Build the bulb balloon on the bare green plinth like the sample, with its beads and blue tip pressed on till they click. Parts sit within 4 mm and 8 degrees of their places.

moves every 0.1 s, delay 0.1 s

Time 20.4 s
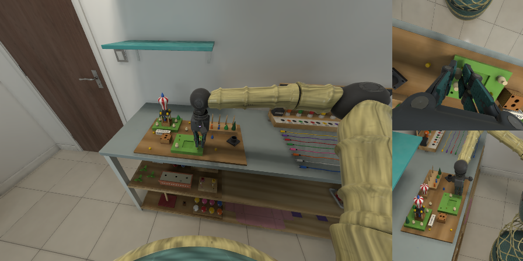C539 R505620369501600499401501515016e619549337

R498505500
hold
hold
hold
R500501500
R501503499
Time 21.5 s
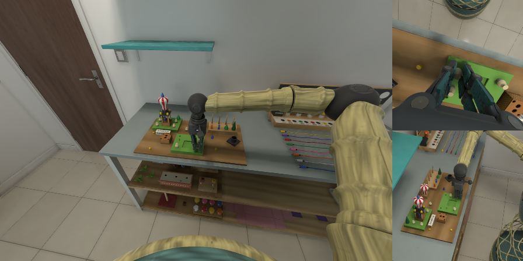C539 R503625369500600499401500515016e617551339

R499504500
R499504500
R500504500
R500503500
R500502500
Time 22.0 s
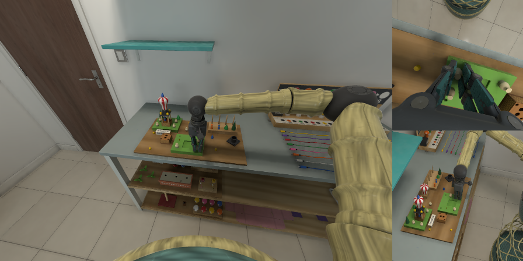C539 R503627370500600499401500515016e617553339

hold
hold
R500501500
R500500500500500500510
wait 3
R500498499
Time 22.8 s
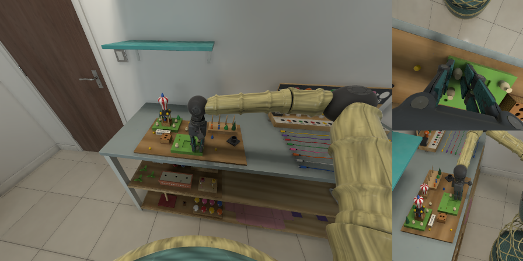C539 R503627370500600499401500515026e617553339

R500492499
R499484502
R495478512
R490478524
R486485536e480498510
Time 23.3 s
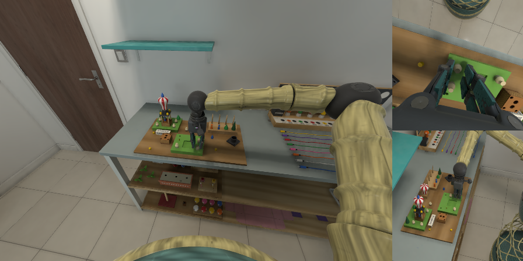C539 R502621372500600499401500515026e616550339

R484493543500500500505e476503513
R483498546e473505514
R482501546
R482503545
R483505545
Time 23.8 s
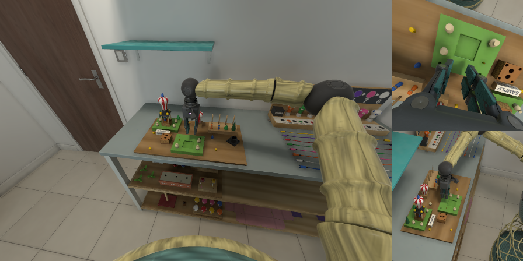C539 R494617394500600498401500515031e603551346

R484508542
R485511537
R490513527
R494514516
R498511507
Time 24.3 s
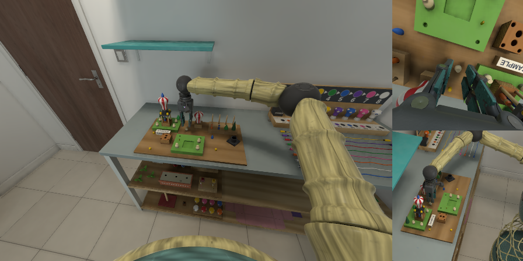C539 R486622415500600498401500515031e587555352

R499506501
hold
R500500500
hold
hold
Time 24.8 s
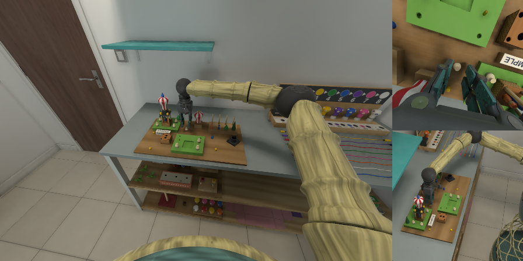C539 R486625417499600499401500515031e586557353

R500502497
R501506496500500499500
R501514497
R500520499
R500517500
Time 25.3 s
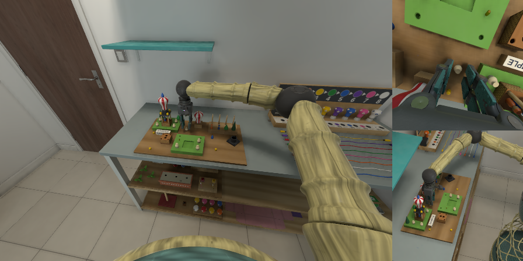C539 R486628416500600499401501515031e586558353

R500509500
R500503499
hold
hold
R500500500500500500469
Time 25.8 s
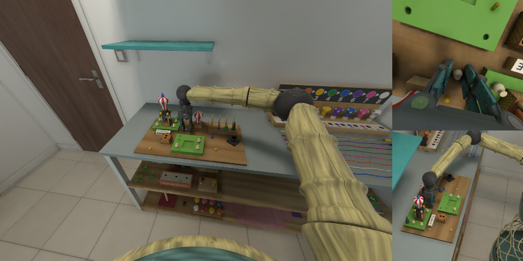C539 R486633416500600499401500515031e586560353

hold
hold
hold
R500498500
R499492500
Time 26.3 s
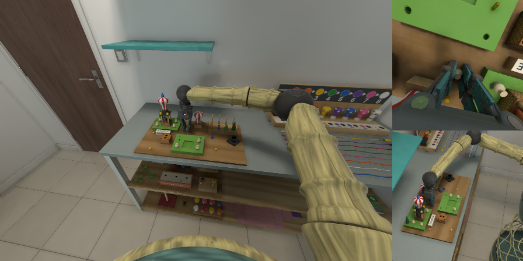C539 R486633416500600499401500515016e586560353

R499485497
R495478485
R491474472
R489477462e508487495
R488484457
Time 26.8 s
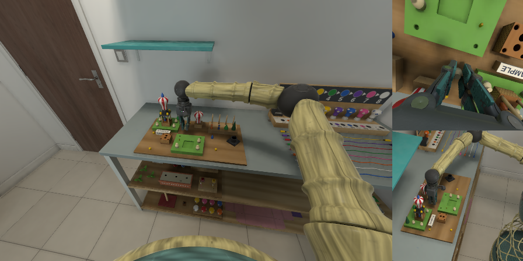C539 R484624410500600499401500515016e588555352

R487492457
R487496460
R491504470
R495509483
R498509493
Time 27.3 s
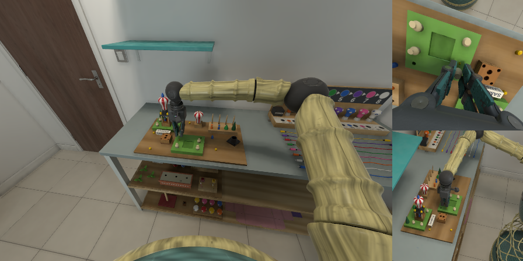C539 R478620389501600500401501515016e590550350

R499505498
hold
hold
hold
R500502499
R500504499
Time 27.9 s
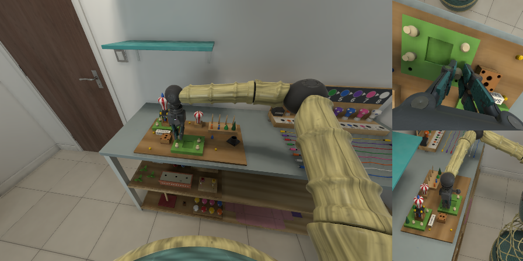C539 R477623387500600499401501515016e590551350

R500505500
R500505500
R500505500
R500504500
R499504500
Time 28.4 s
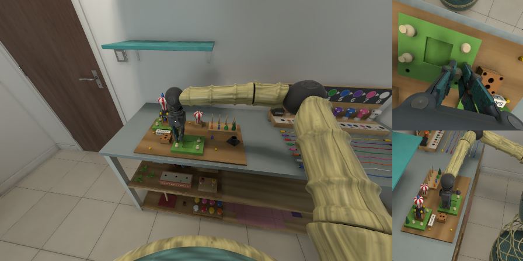C539 R477625387500600499401501515016e590553351

R500506500
R500505500
R500504499
hold
hold
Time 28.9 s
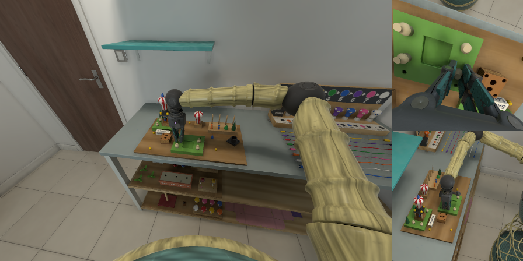C539 R477627387500600499401500515016e590554351

R500500500
hold
hold
hold
R500500500500500500510
hold
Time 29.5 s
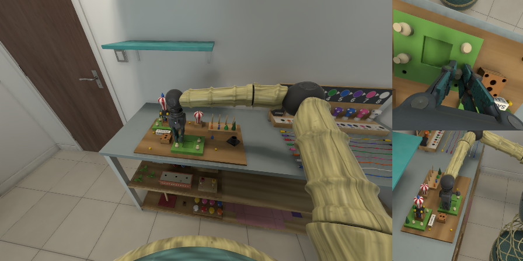C539 R477627387500600499401501515016e590554351

hold
hold
R499497499
R499493499
R497486500
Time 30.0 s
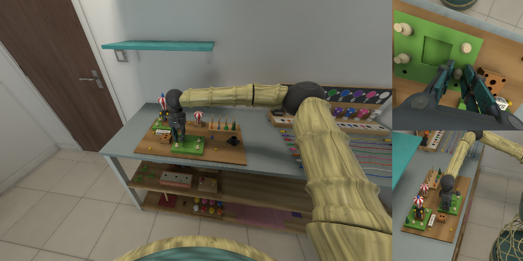C539 R477627387500600499401501515026e590553351

R491478502
R482476504
R470483507
R463492509501500500538
R465503508
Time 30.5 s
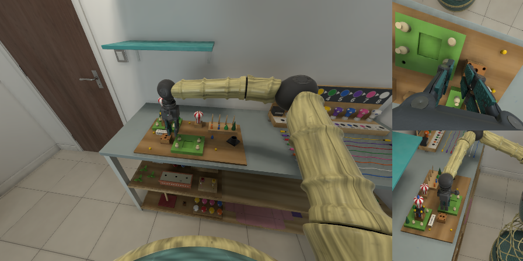C539 R467617390500600499401500515026e582549352

R473509506
R485514504
R494514502
R499509500
R500504499
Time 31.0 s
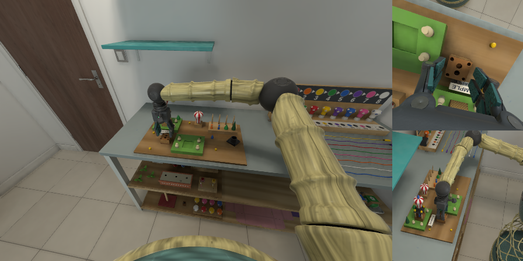C539 R457622392501600499401501515064e570551354

hold
R500500500
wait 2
R500504500
R500509500
R500510500
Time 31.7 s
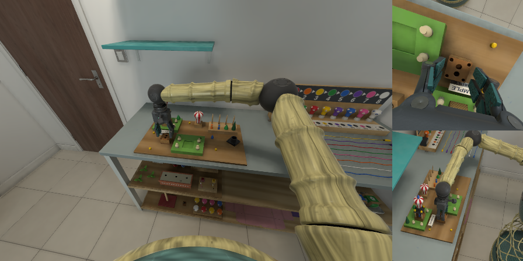C539 R457624392500600500401500515064e570552355

R500507500
R500506500
R500505500500500500460
R500503500500500500460
R499501499500500500460
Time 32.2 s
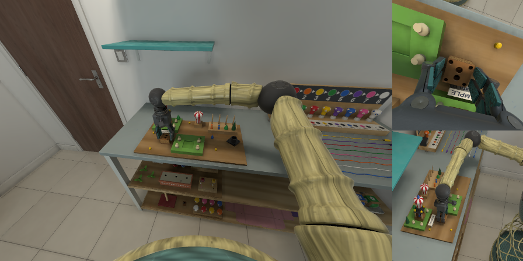C539 R457628392500600500401500515062e570554355

R499500499500500500490
R500499500500500500490
R500493500500500500490
R501485499500502500500
R506474497500509500500
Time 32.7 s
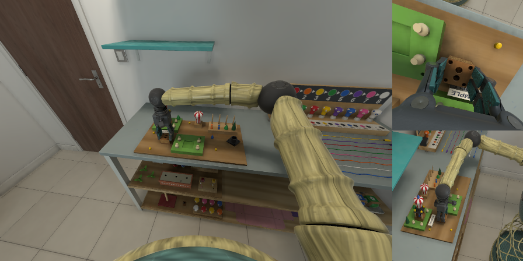C539 R457627392500600499401500515056e570554355

R513467495500517500500
R519470493500524500500
R521478492500529500500
R522485492499531500500
R522489491499531500500e522489492
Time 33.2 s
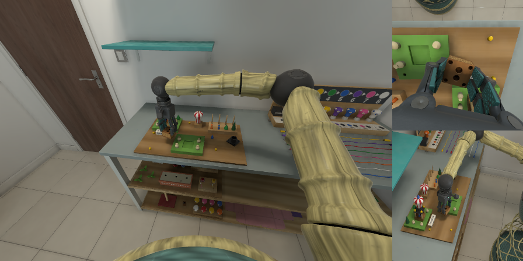C539 R465613389500600500413500549056e578543351

R523493491500531500500
R523495491500530500500
R522497491499530500500
R522499491499531499500
R522504491500531499500
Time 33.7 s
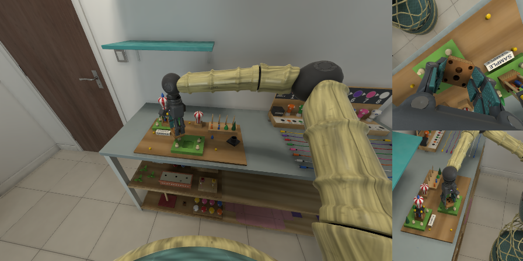C539 R477609384499600500454500589056e590537346

R522507491500530500500
R521513492500529500500
R518518493500525500500
R511520496500516500500
R505518498500508500500
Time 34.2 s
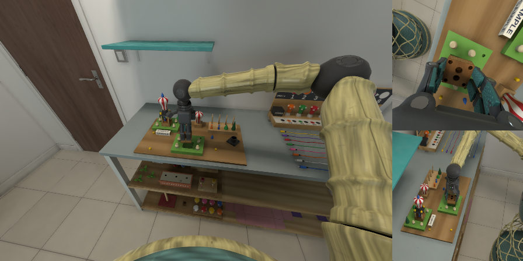C539 R489615379500600500508500600056e599533341

R501511499
R500505499
hold
hold
hold
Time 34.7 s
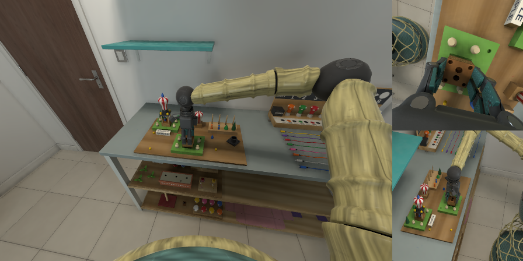C539 R490621379500600500515500599056e601535341

R499501500
R499503500
R499504500
R500505500
R500505499
R500505499
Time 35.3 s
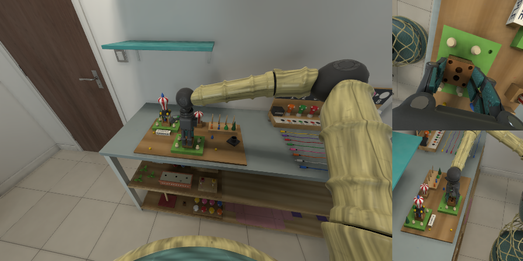C539 R490623379500600500515500599056e600536342

R500505500
R500504500
R500503500
hold
R500502499500500500500
hold
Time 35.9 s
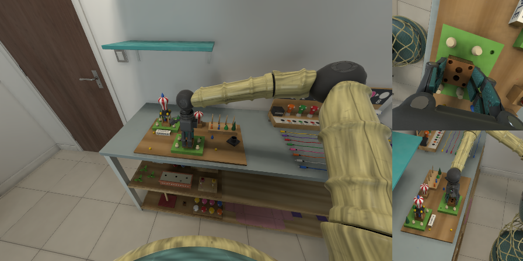C539 R490625379500600499515501599056e600537342

hold
R500500500
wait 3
R500500500500500500510
R500500500500500500509
hold
hold
R499497500
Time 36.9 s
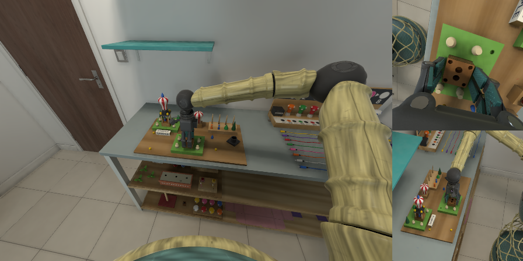C539 R490625379500600499515501599065e600537342

R499490499
R505483501
R519477508500498500500
R531475514500496500471
R539478518500496500500
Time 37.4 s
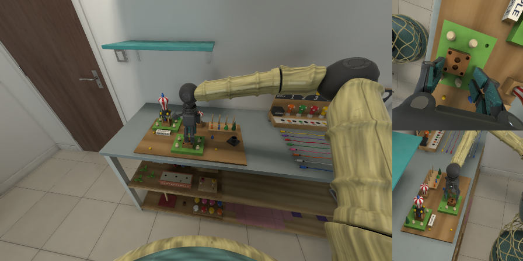C539 R496617381500600499513501599065e603534340

R543483519500496500500
R544487520500495499500
R544489520500495499500
R544490520500495500500
R545491521500495500500e526509487
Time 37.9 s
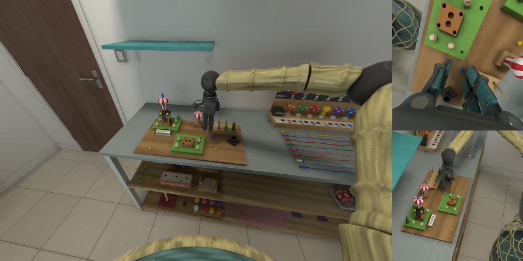C539 R519608392499600499504501600036e619534331

R546493521500495499500
R545494521500495499500
R544495520500495499500
R544497519500495500500
R543499519500496500500
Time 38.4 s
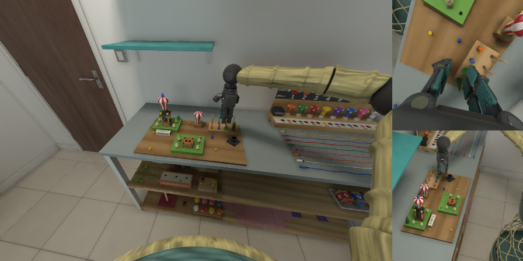C539 R544605403499600499494501600036e632538324

R536502516500496499500
R524507511
R513509507501498499500
R505507503
R501503500500500500500
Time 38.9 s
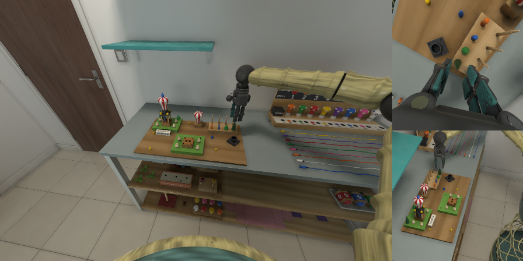C539 R559608410500600499488501599036e638542321

hold
hold
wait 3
R498499500
hold
hold
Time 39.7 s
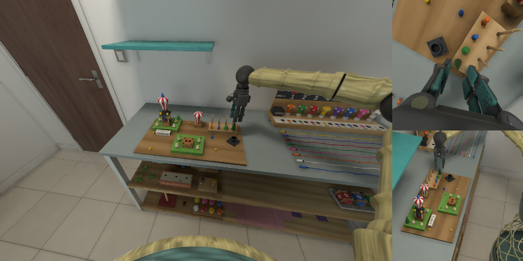C539 R559608410500600499489501599036e638542321

hold
R499504499
R498511499
R499521500
R500530500e502515504
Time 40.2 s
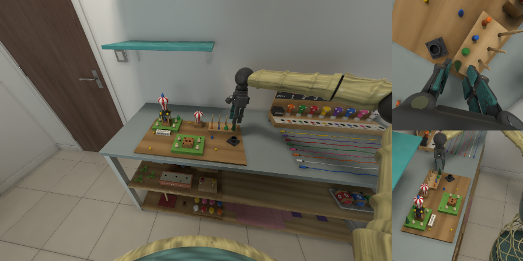C539 R558612409500600499489501599036e638543321

R500534500
R500533500
R499522500
R499510499501500500464
R499502499
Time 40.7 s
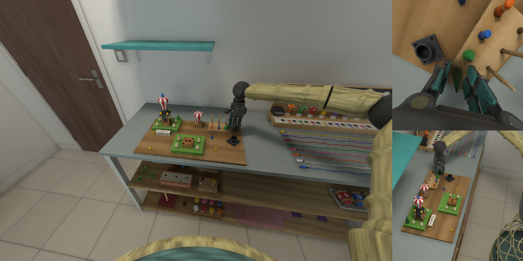C539 R558627409500600499489501599036e639550323

hold
hold
R499498500
R499491500
R498482499500499500500
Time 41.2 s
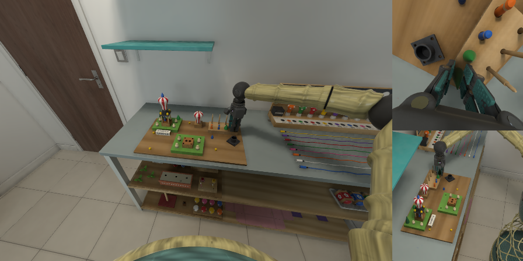C539 R558626409500600499489501599022e639550323

R491470498500496500500
R481463497500492500500
R467470495500486500500
R457480493499480500500
R451489492500478500500e475496518
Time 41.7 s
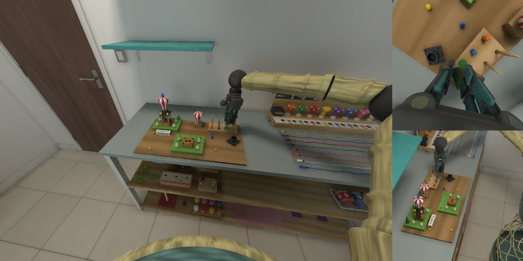C539 R548611408499600499472500596022e635544324

R449495492500477500500e474499519
R449499491500477500500e472499519
R450501492500477500500e471500519
R450503492500477501500
R450505492500477501500
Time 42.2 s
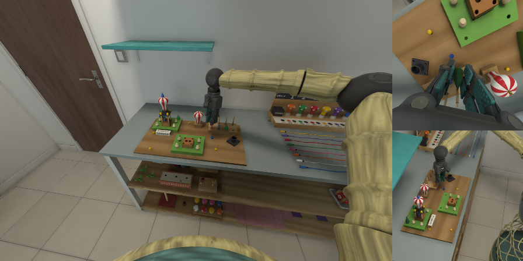C539 R520610404500600499434501575022e620542334

R450507491500478500500
R450508491500478500500
R450510492500477501500
R452511493500478501500
R454512493500479501500
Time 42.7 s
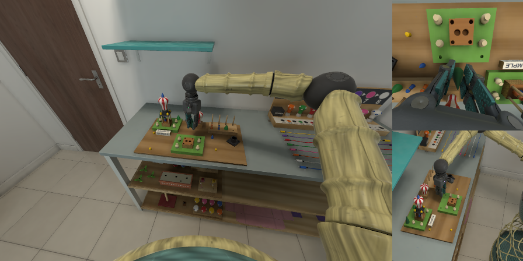C539 R493615399500600499408500540022e601544345

R459514493500481500500
R471515495501487500500
R482514497501492501500
R493510498500496501500
R498505499
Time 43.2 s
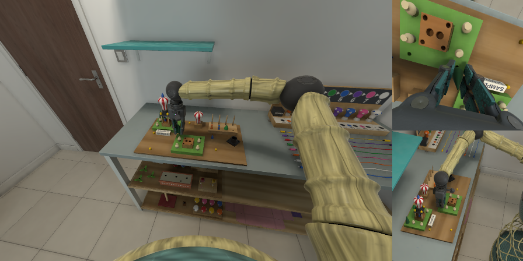C539 R476622397500600499401500515022e586549351

hold
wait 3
R500500500
R501500500
hold
hold
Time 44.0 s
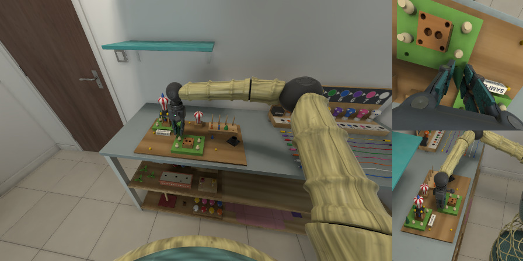C539 R476623397500600499401500515022e586550351

R500500500
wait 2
R500500500498500499500
R501501500493500499500
R501503501493500499500
R501505501496500499500
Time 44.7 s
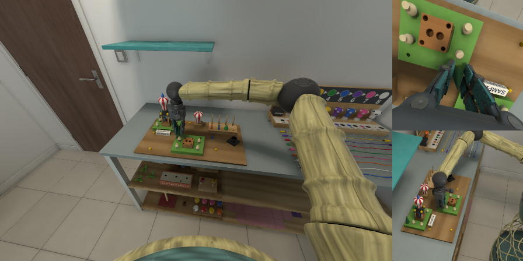C539 R477623397500600493401502515022e585551351

R500505499
R500504499
R500505500
R500505500
R500505500
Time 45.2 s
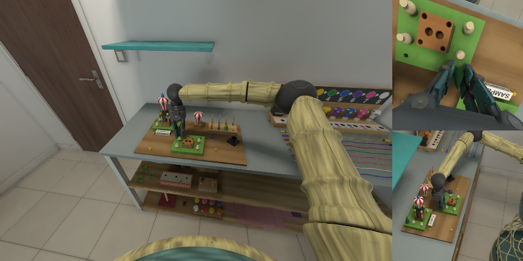C539 R477626397501600491401502515022e584553352

R500504500
R500505500
R500505500
R500504500
hold
hold
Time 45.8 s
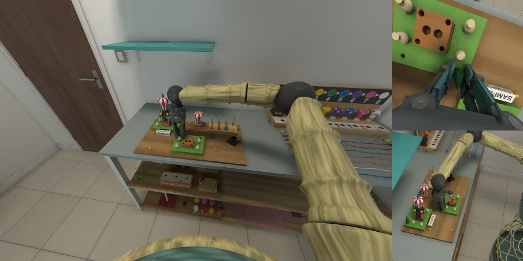C539 R477628397501600491401502515022e584554353

R500503500
R500501500500500500510
hold
hold
hold
R500498500
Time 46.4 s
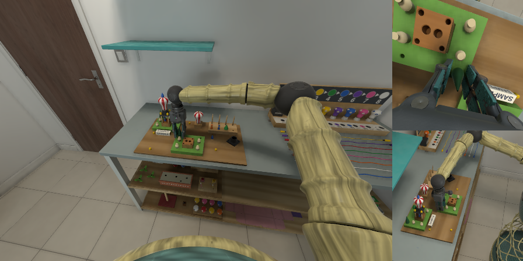C539 R477628397501600491401502515033e584554352

R500490500
R500480500
R499467499e501487496
R502459500e502484495
R515463505501500500500
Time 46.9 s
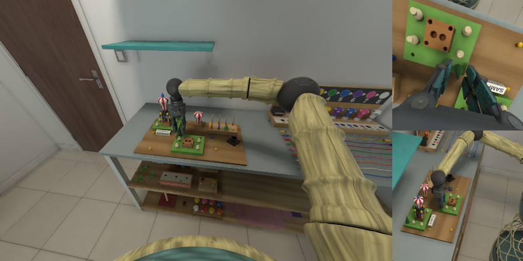C539 R477617397501600491401502515033e585550351

R529474510
R541487514501500500500
R546495516502500500490
R547500516
R547501515502500500500
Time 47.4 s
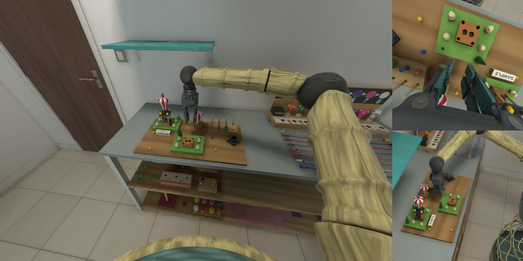C539 R496607403500600494401501515023e597545346

R547503516
R547504516502501500500
R546506516
R545507515502500499500
R543510515
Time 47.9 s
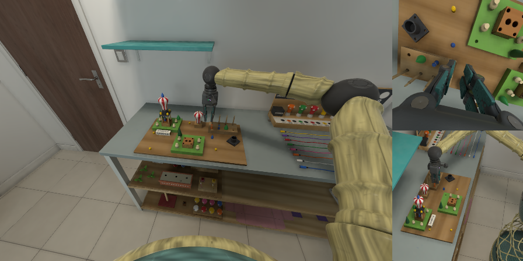C539 R522610412500600497401500515023e614548339

R538512513502500500500
R527515509e516512494
R515514505
R505510502
R501505500
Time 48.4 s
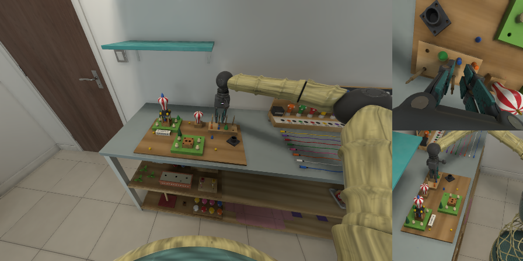C539 R537617417500600499401500515023e624553335

hold
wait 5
R499499500
hold
hold
hold
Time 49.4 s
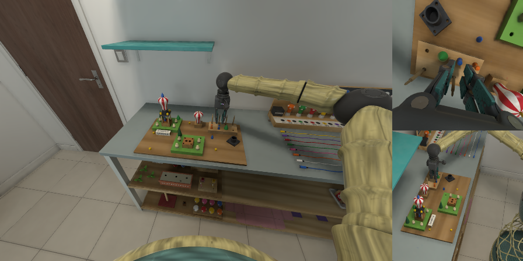C539 R537618417500600499401500515023e624553335

R499505500
R498510500
R499517500
R499521500
R500517500
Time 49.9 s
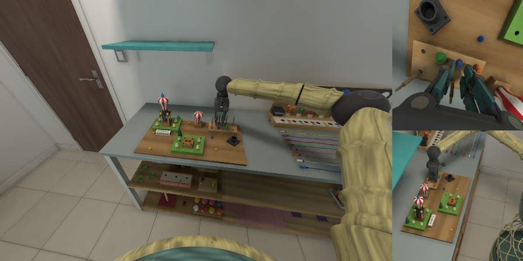C539 R537623417500600499401500515023e624555336

R500510500
hold
hold
R499499500500499500478
hold
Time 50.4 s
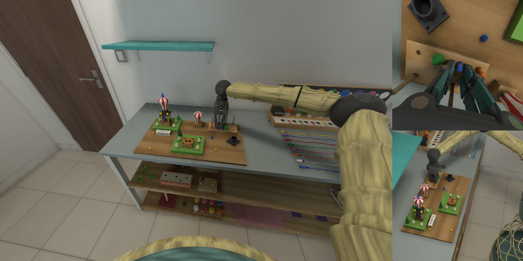C539 R537627417500600499401500515023e624557336

hold
R500500499
R500498499
R500492500
R498484499
